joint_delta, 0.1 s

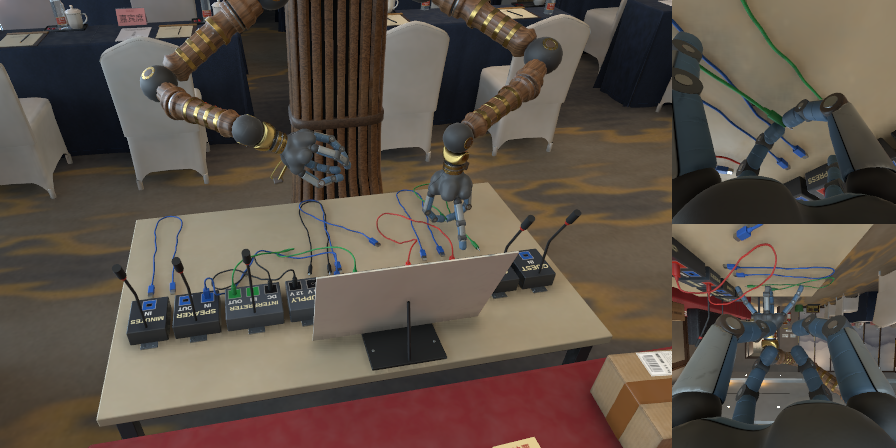R joints 79 60 -105 116 109 -55 -111, 531 -115 224, 1 88 -48, -71 35 62, 38, tips 0 -29 179, 29 0 179, 0 29 179, -29 0 179. L joints 50 71 -114 105 64 -73 -25, 594 202 34, 0 0 -100, -3 100 0, 4, tips 0 11 161, 129 0 170, 0 -12 161, -130 0 170. Torso joints 384. Base. Camera 1771 -372 965, -79 16 -60, 19 98 0

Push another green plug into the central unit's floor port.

R500500500500500500500501t500499500i500500500m500501500r500500500 L505531524535531476510496t500486488i492500505m500522480r508500505 B500500500
